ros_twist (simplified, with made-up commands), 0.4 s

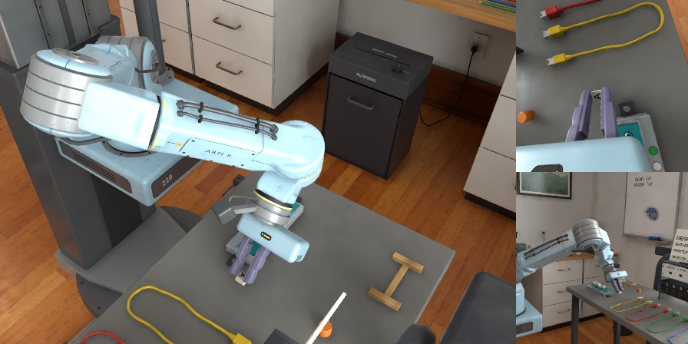R 512 -217 859, -4 -68 -73, -100 5 0, 15. Camera 820 -597 1529, -42 59 -69, 81 58 0

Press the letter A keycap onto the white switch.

twist: {linear: {x: -0.047, y: 0.167, z: 0.059}, angular: {x: 0.01, y: -0.01, z: 0.08}}
gripper: {position: 0.008}
